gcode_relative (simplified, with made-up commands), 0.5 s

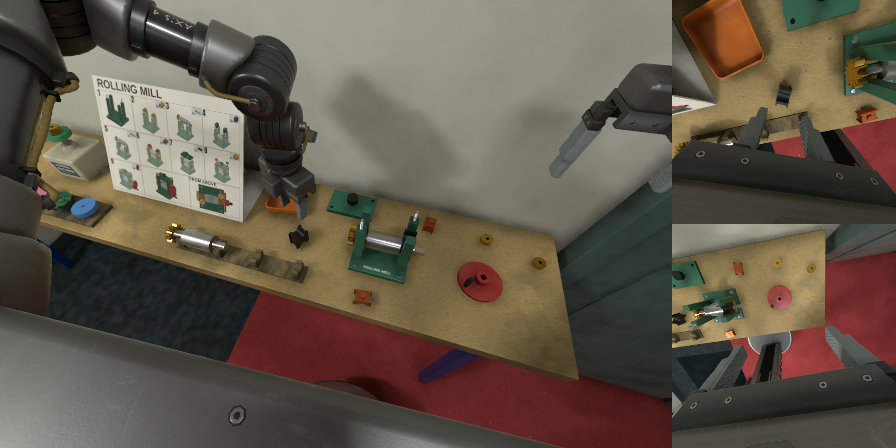R 453 -268 1228, 0 0 -100, 0 -100 0, 110. L 485 190 1002, 1 0 -100, -52 -86 0, 46. Base. Head 12 54. Camera 121 16 1483, 57 12 -81, 21 -98 0

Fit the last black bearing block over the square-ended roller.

T2 G91 G1 X-0.5 Y2.7 Z-57.8 A-0.1 B0.2 C-0.1 S45.9
